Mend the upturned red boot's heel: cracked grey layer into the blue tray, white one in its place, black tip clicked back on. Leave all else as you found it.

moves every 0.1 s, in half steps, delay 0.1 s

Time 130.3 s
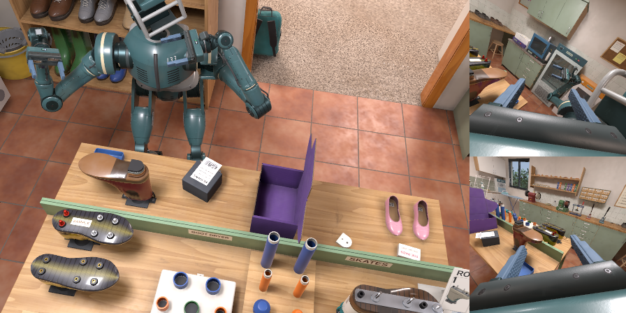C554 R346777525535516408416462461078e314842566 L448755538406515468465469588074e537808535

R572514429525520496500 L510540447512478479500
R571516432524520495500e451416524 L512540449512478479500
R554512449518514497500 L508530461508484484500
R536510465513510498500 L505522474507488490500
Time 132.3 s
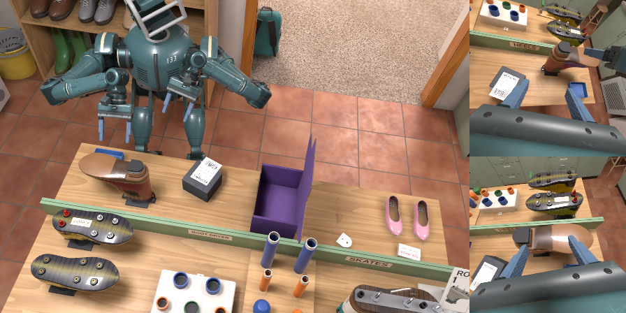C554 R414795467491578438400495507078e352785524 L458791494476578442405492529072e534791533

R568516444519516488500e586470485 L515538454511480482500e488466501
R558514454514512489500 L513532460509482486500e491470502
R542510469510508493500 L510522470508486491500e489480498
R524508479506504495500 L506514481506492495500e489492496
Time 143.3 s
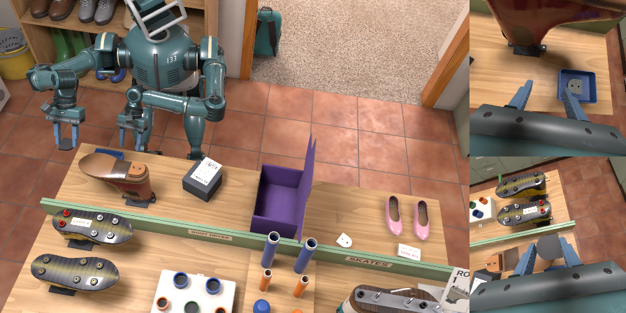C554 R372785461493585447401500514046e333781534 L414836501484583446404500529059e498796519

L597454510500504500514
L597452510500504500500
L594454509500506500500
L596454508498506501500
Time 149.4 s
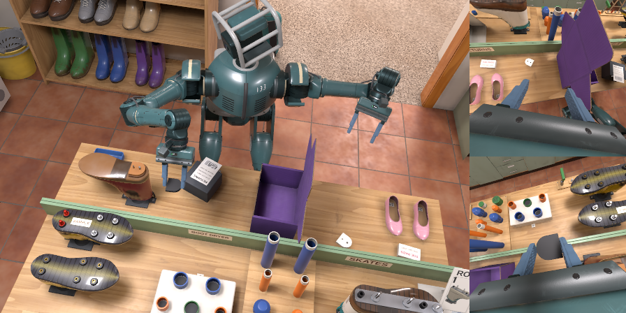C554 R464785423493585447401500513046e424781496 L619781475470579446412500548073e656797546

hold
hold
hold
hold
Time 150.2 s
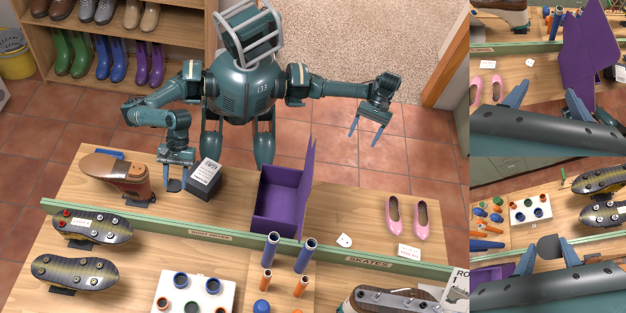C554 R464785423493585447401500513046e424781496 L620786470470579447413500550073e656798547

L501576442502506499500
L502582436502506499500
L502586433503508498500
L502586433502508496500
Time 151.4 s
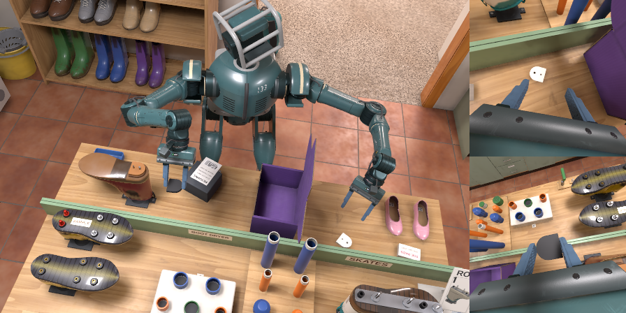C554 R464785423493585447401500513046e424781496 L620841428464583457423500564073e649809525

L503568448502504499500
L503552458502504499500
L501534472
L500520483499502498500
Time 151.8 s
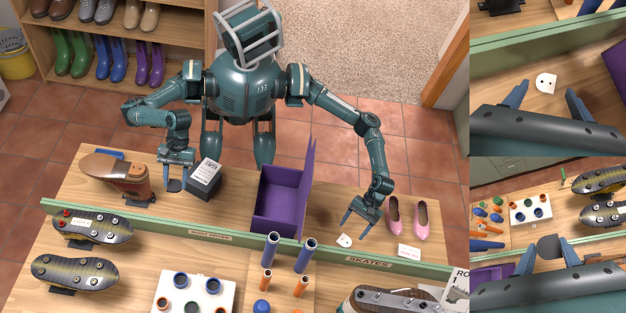C554 R464785423493585447401500513046e424781496 L620854419463584460425499566073e643814516

L501510492
hold
hold
hold
L492510496500500500496
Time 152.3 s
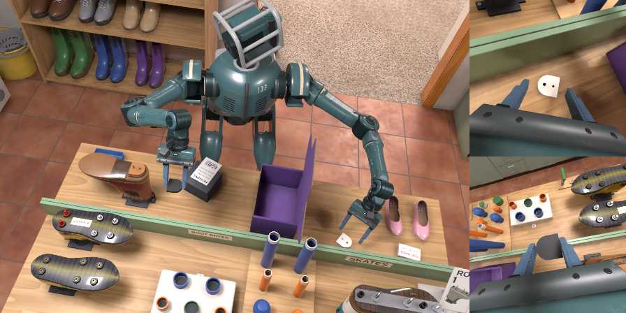C554 R464785423493585447401500513046e424781496 L621855418464584459425500567073e643814515

L486524491
L484536489
L488538491500502500500
L494532495
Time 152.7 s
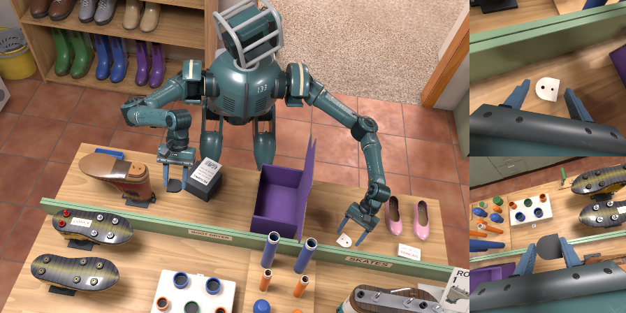C554 R464785423493585447401500513046e424781496 L618860416464584459426500567069e641817513

L498520497
L500508500
hold
L500500500
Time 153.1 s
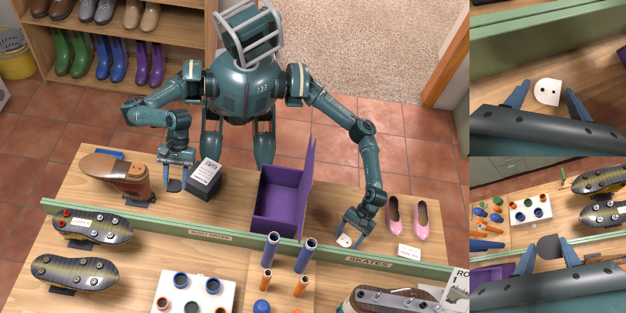C554 R464785423493585447401500513046e424781496 L617864416463584460426500567069e640818513

L500500500500500500460
L500500500500500500460
L500500500500500500460
L500500500500500500460
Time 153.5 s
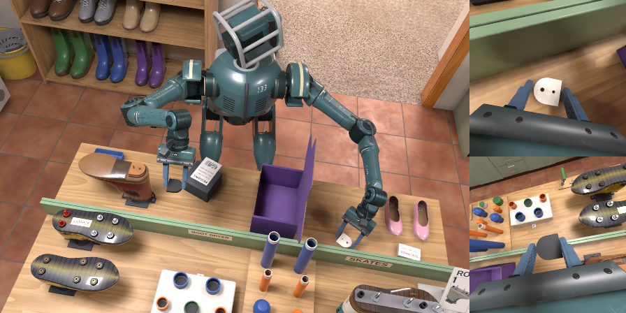C554 R464785423493585447401500513046e424781496 L617864415463584460426500567051e640818513

L500500500500500500460
L500500500500500500490
L500498500500500500490
L500488500500500500490
L498472501
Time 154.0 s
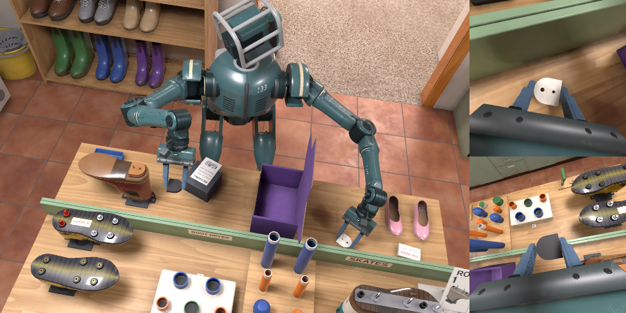C554 R464785423493585447401500513046e424781496 L617864415463584460426500567050e640818513

L498448504500498500500
L497426510500496500500
L494410515498496501500
L492402519498494501500
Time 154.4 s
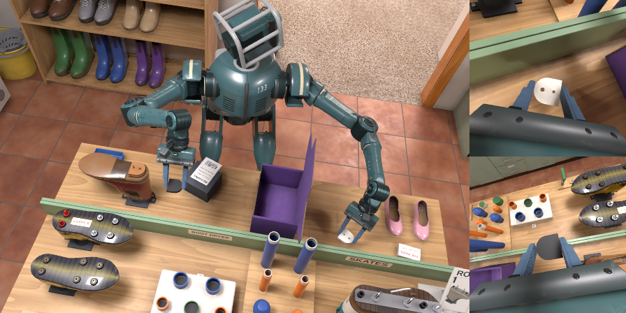C554 R464785423493585447401500513046e424781496 L617848417464584458424500565050e643812515

L490400523500494503500
L490398523498494504500
L490398523498494504500
L491400522498494501500
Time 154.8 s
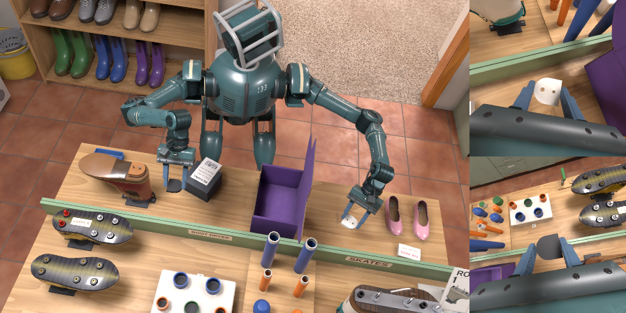C554 R464785423493585447401500513046e424781496 L615829422465582456422500562050e645805517

L491400522498494501500
L491398522498494501500
L490398523498494501500e495458496
L490398523498494501500e493454498
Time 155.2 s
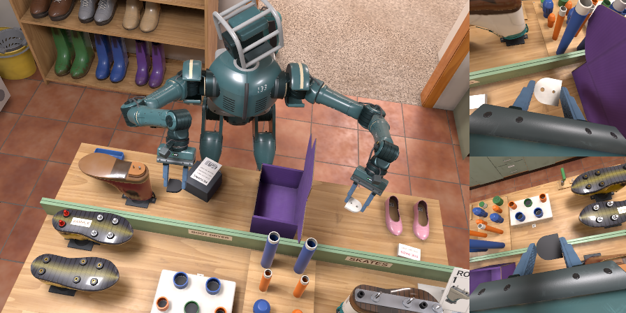C554 R464785423493585447401500513046e424781496 L613807426467582453419500558050e644797517

L491398522497494502500
L491400522498494504500
L491400522500494503500
L491400522498494501500
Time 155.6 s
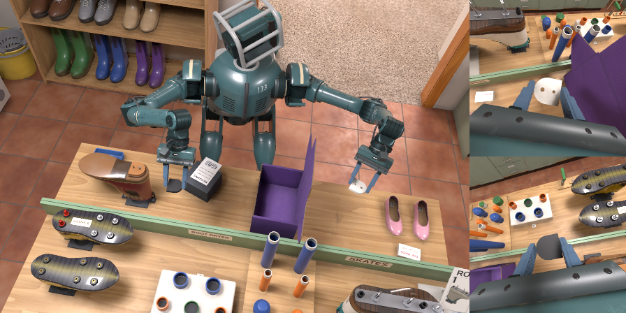C554 R464785423493585447401500513046e424781496 L611785431467580450416499554050e641788515

L491400522497494500500
L493406520497494500500
L493422518498494501500
L495440514498496501500
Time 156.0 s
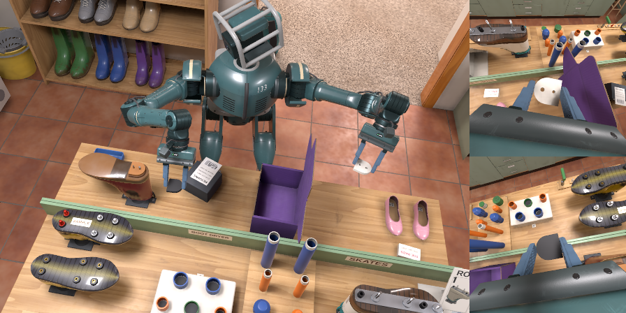C554 R464785423493585447401500513046e424781496 L610764436469579448414500550050e635777512

L496460508498498501500
L498474504
L500488503
hold
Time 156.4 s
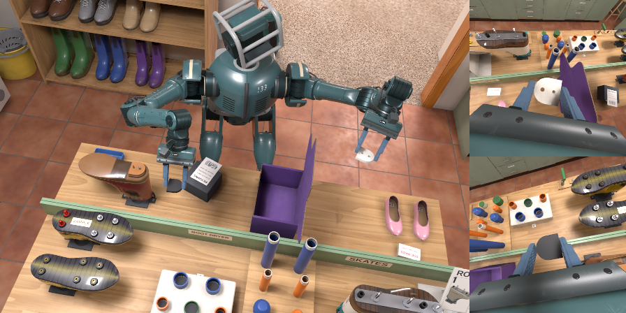C554 R464785423493585447401500513046e424781496 L609756438470579447413500549050e633772512

L500500500
hold
hold
L500500500500498500500 B499497498
B497492493
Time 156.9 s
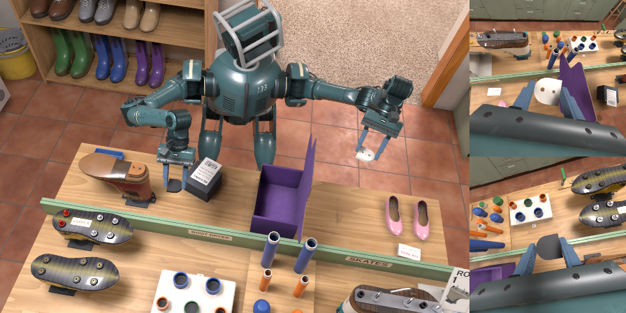C554 R463785423493585447401500513046e423781496 L609756437470579446413500549050e632772512

B495486488
B494482484
B492477480
B490473477
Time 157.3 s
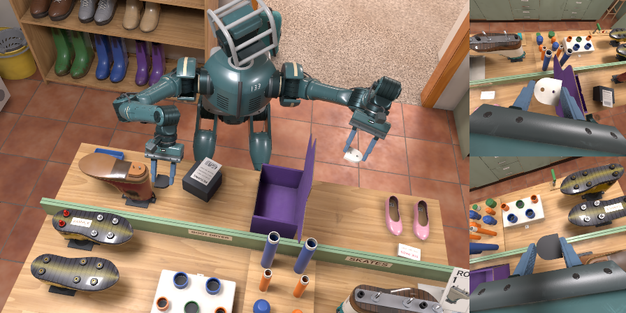C554 R449785429491585448402500518046e412781503 L595756436468579448415500552050e622772509

B489469474
B488467471
B487466470
B487465469
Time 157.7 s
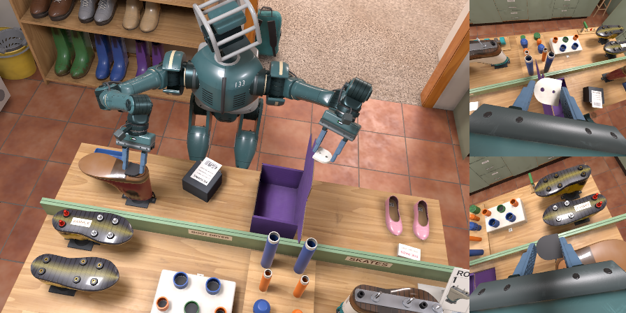C554 R423785441486585449404500526046e393781518 L568756436463579451420500560050e602772506

B487464469
B487465469
B488467471
B489469473
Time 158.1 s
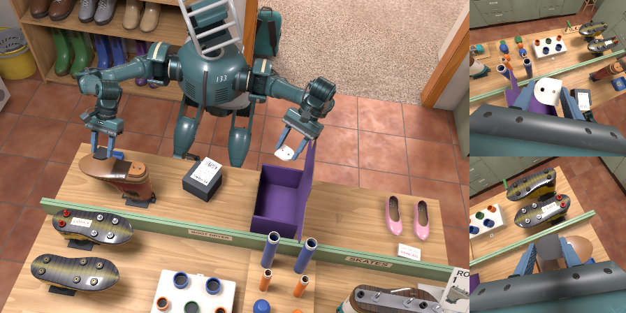C554 R393785458481585450407500536046e373781536 L537756438459579455426500567050e581772505

B490472476
B491476479
B493481483
B495485487
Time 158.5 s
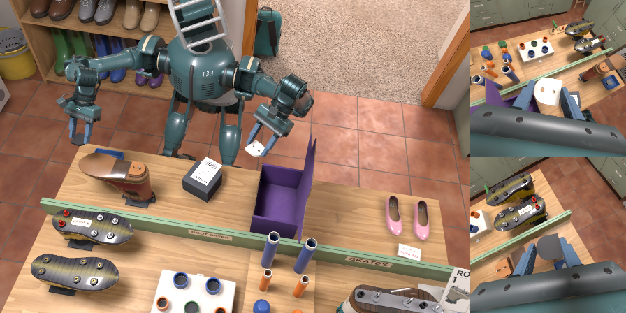C554 R378785469479585451409501541046e360781550 L521756441456579457430500571050e565772505

B497491492
B499496497
hold
hold
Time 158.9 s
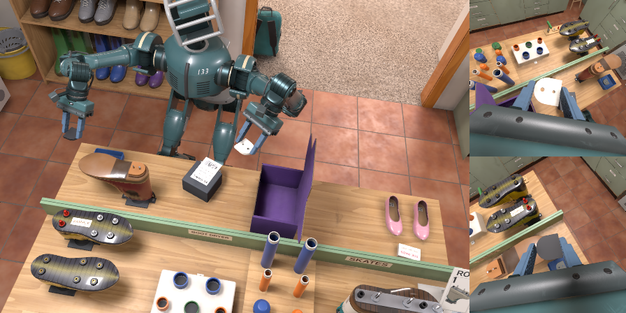C554 R374785471478585452409500542046e358781553 L517756441455579458431500572050e562772505

hold
hold
L488506504500498500500
L473512508500494500500
L451522512502490499500
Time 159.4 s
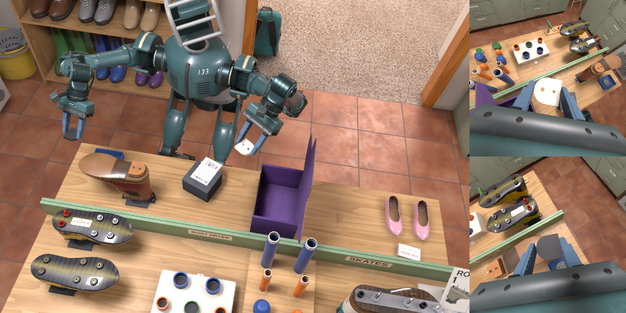C554 R374785471478585452409500542046e358781553 L514757442456579457430500571050e562773505

L432532516502486499500
L416540521502484499500
L407544522504482499500
L404546525504480499500
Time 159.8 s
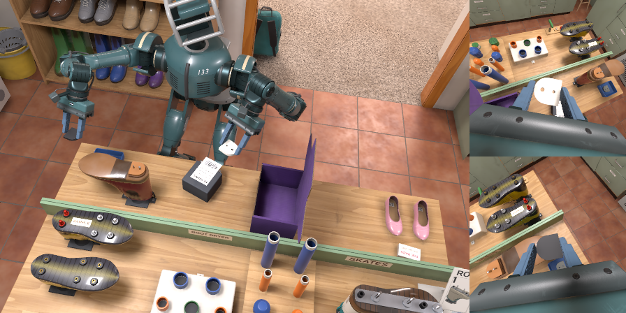C554 R374785471478585452409500542046e358781553 L497765446463580453421500562050e559776502

L406546525502480499500
L408546527502482499500
L408548527504482499500
L408550527504480499500
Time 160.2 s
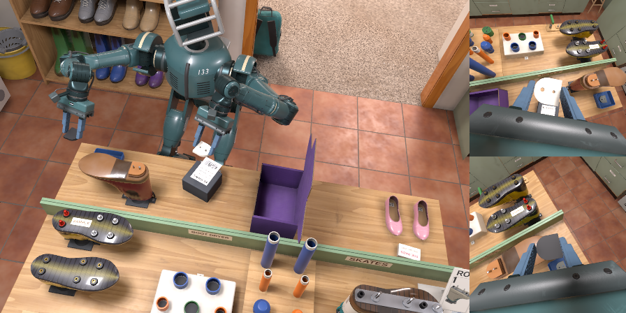C554 R374785471478585452409500542046e358781553 L479774451470581450414500551050e550776498

L409550526502480499500
L409550526502482499500
L409550526503482500500
L411550524503480500500
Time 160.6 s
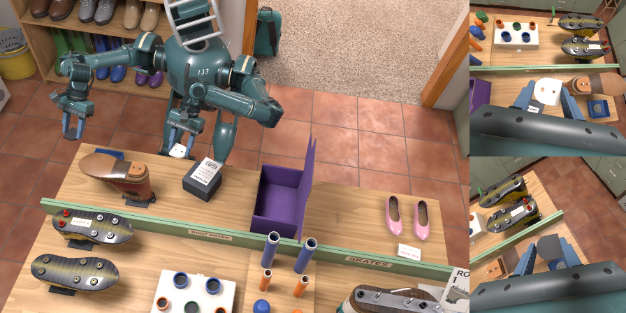C554 R374785471478585452409500542046e358781553 L457787458479582447407500536050e535776494

L410550523502480499500
L411550522502482499500
L416548521503484500500
L429540518503486500500
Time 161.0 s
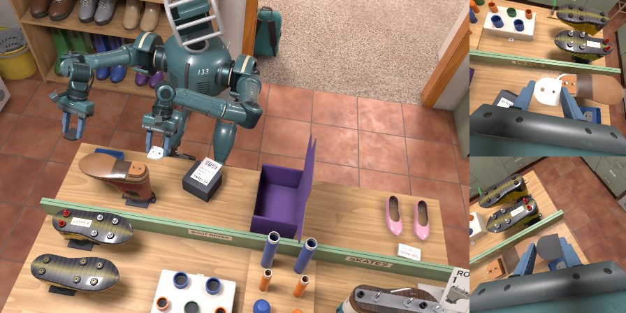C554 R374785471478585452409500542046e358781553 L437798463488584446403500523050e515777494

L444532515500488500500
L461522512500492500500
L475514506500496500500
L490506503500498500500
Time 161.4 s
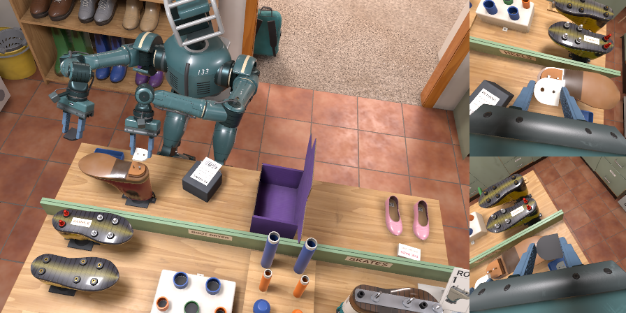C554 R374785471478585452409500542046e358781553 L428803466491584446401500516050e505778496

hold
L500500500
hold
L500500497
L499502488
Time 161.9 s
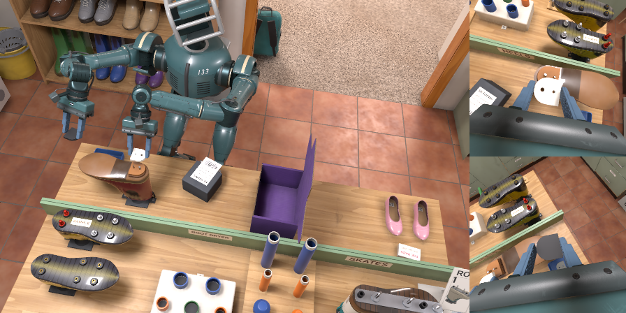C554 R374785471478585452409500542046e358781553 L428803466492584446401500516050e505778496

L498506477
L493510468
L494508465
L494506472
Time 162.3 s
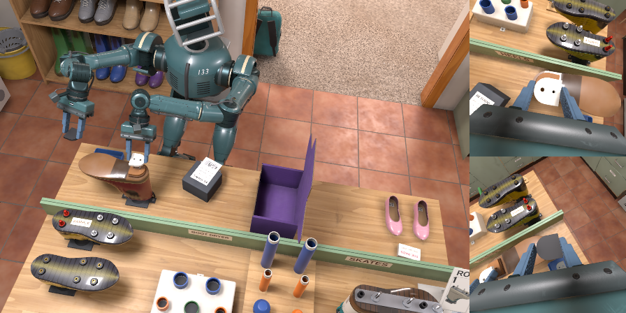C554 R374785471478585452409500542046e358781553 L426805459492584446401500516050e503779496

L497506482
L497512492
L499520498
L500524500
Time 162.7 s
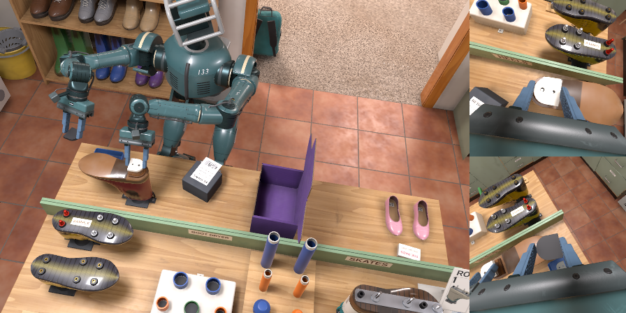C554 R374785471478585452409500542046e358781553 L426807457491584446401500516050e503781496

L502526499500498500500
L500514500
hold
hold
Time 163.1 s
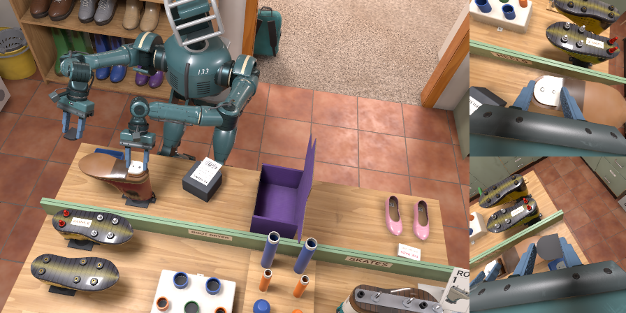C554 R374785471478585452409500542046e358781553 L426810457492584446401500515050e503782495

hold
L500508500503500500514
hold
L500506500500500500500
hold
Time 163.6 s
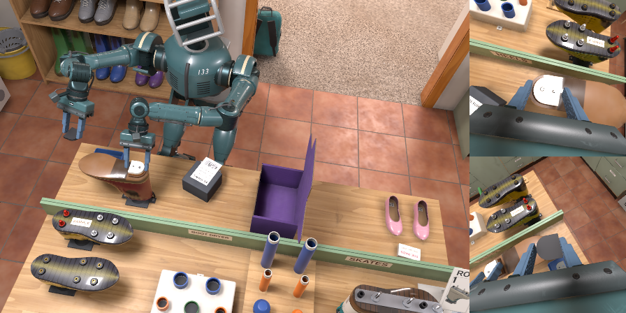C554 R374785471478585452409500542046e358781553 L426811457492584446401500515064e503782495

R507502500500498500500 L500492500
R517506500500496500500 L500482500
R539512498500492500500 L513468500
R565518496500488500500 L535456504
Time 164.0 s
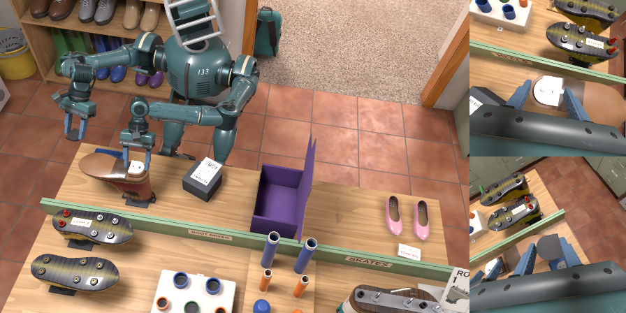C554 R380787471480585451408500538046e358782552 L428806457492584446401500515064e504781496

R585524494500486500500 L563458508
R598528494500484500500 L584472509
R602532493502484499500 L599482508503500500500
R602532493502484499500 L603490510
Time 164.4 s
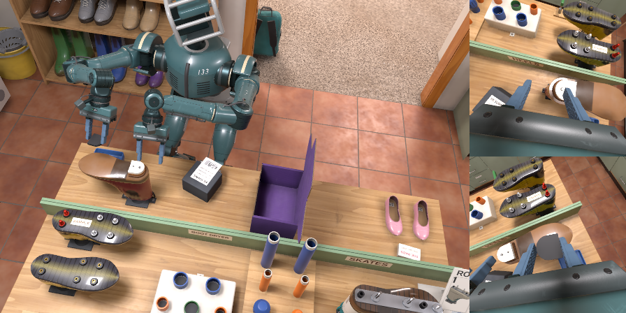C554 R401793470486585449404500528046e363784546 L447800459491584446401500515064e520778493

R601534492500484500500 L603494510
R600532490500486500500 L600496510503500498500e595502506
R592530489500488500500 L589496508504502499500e588488517
R574526489500490500500 L572498506504502499500e572488519
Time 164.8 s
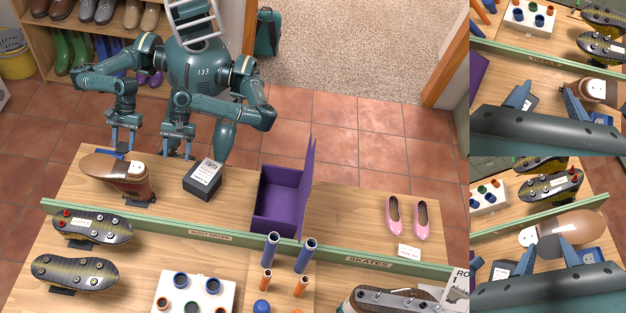C554 R422800467491585448402500518046e371785538 L467799461491585447401500516064e541778495

R553522490500492500500 L552498506
R532514493500494500500 L532498503
R518506497 L517500502
L507500500
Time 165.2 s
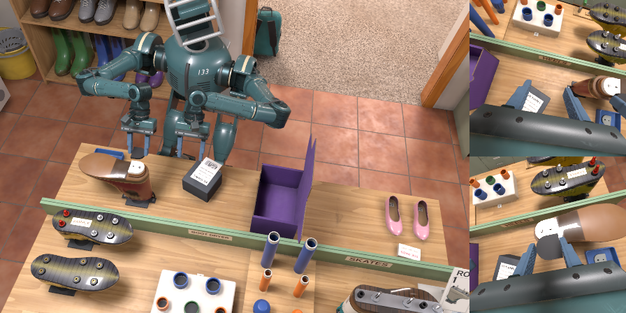C554 R428802466492585448401500514046e376786535 L473798461491585448401500516064e548778497

hold
L500500500
hold
R498500491
R494504479
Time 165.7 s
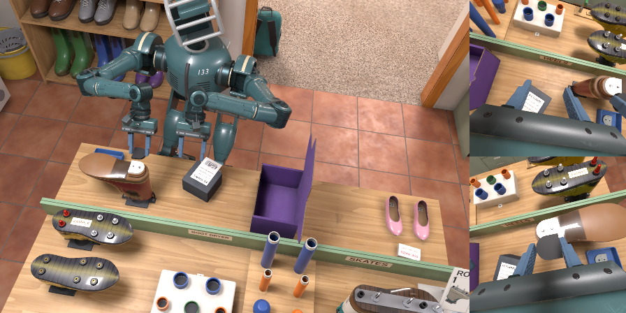C554 R428802465492585447401500514046e376786535 L474798461492585448401500516064e549778497

R493506468
R492506459
R491504462
R492504473
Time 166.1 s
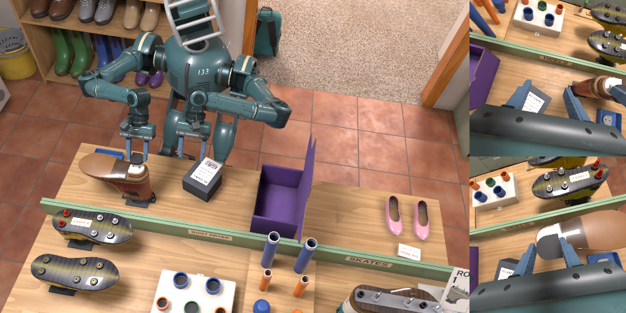C554 R427804459492585448401500514046e379787533 L474798461492585448401500516064e549778497

R498506487
R501510494
R499516498
R498522501
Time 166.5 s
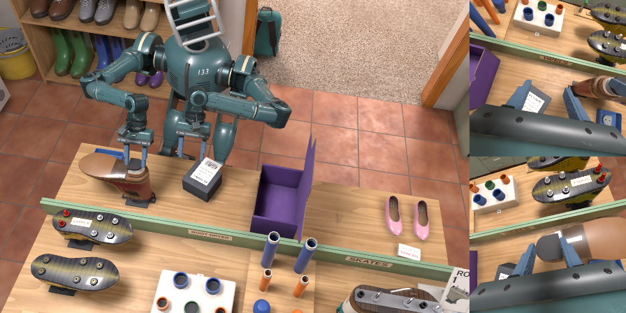C554 R426805456492585448401500514047e379788532 L474798461492585448401500516064e549778497

R498526501503500500500
R500536500507500500500
R500542500509500498500
R498550501510500497500
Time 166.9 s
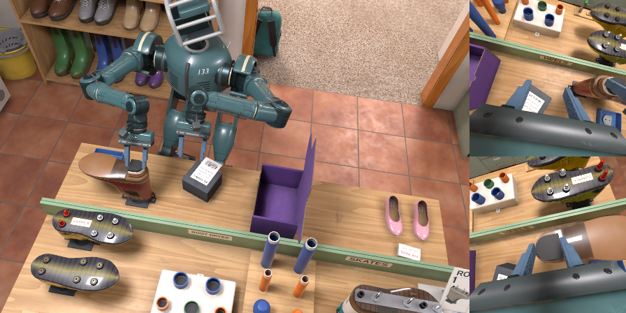C554 R426807456492585447401500514048e379789532 L474798462492585448401500516064e549778497

R498552501
hold
R498544501
R498532501510500500500
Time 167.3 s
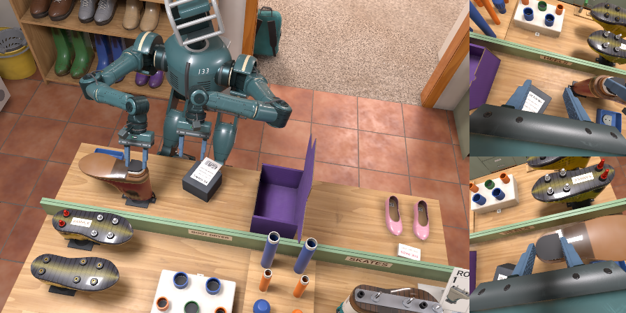C554 R426807456493584446401501514048e378789533 L474798462491585448401500516064e549778497

R497518500506500501500
R497504500503500500500
R497498500
hold
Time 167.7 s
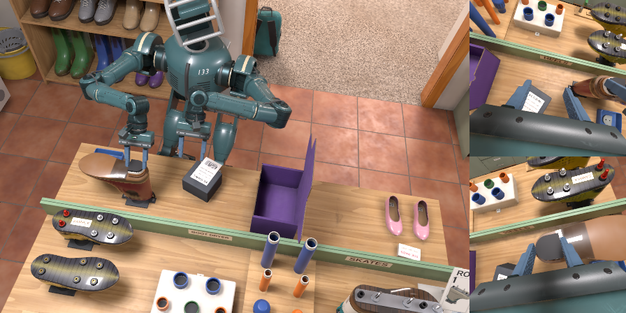C554 R426807456493585447401500514048e379789533 L474799461492585448401500516064e549778497

R497496500500500500500
hold
hold
R497494500
R497492500
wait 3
R497490500498500501516
hold
hold
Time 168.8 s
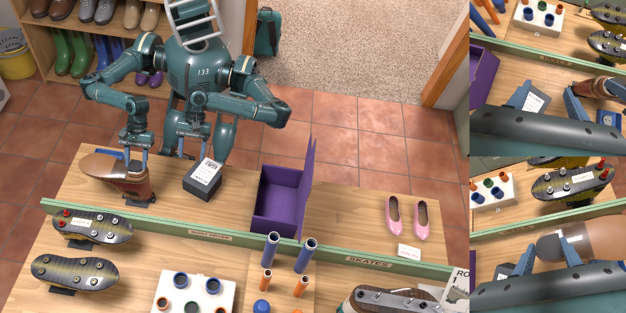C554 R426807456493585448401500514048e379789533 L474798461492585448401500516064e548778497

hold
hold
R500500500
hold
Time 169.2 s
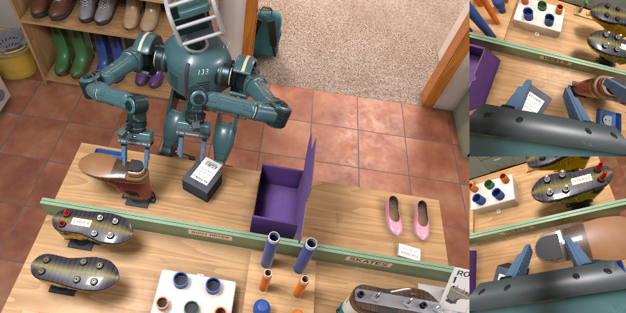C554 R426806456492585447401500514064e379788533 L474798461492585448401500516064e549778497

hold
R500494500
R500484500
R499466508
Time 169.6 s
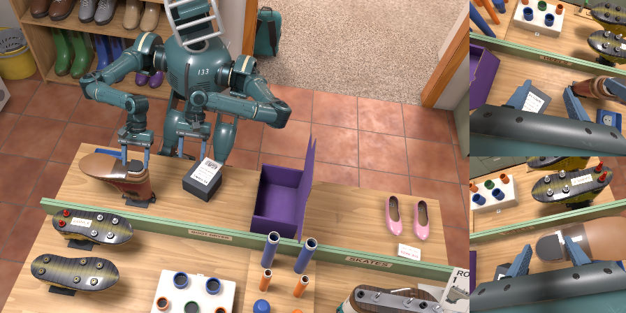C554 R426805456492585447401500514064e379787533 L474798461492585448401500516064e549778497

R498448524
R495440546
R490444570
R488450584e464466535
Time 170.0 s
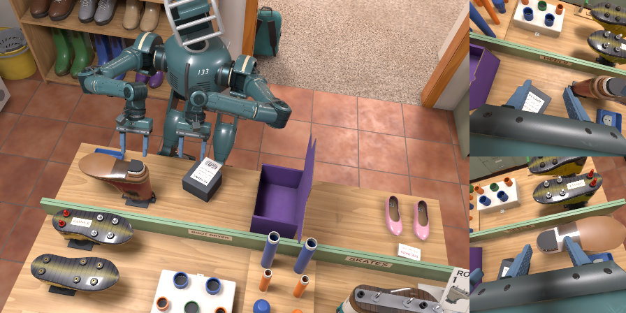C554 R425793465492584447401500514064e376781536 L474798461492585448401500516064e549778497

R488456584e462456543
R489464576503500500521e466452548
R492472563e474458545
R494480545e482470533
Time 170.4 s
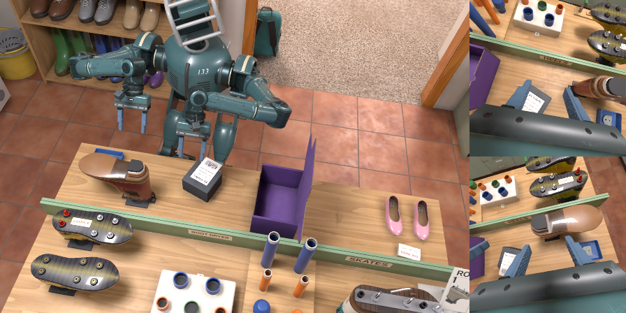C554 R422785482492585447401500514077e369772546 L474799461492585448401500516064e549778497

R494486529
R498492514
R499498506
hold
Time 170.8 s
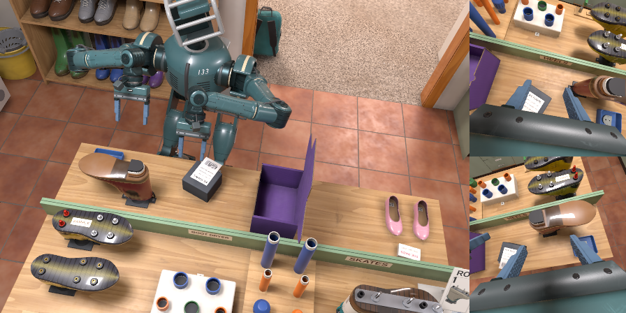C554 R422783486492585448401500514085e368770548 L474798461492585448401500516064e549778497

R500500500
hold
hold
hold
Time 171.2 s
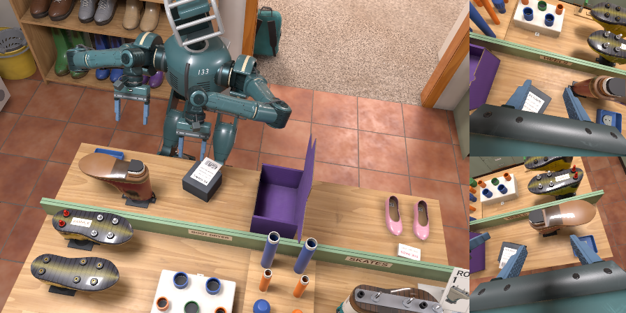C554 R422783486492585448401500514085e368770548 L474798461492585448401500516064e549778497

hold
hold
hold
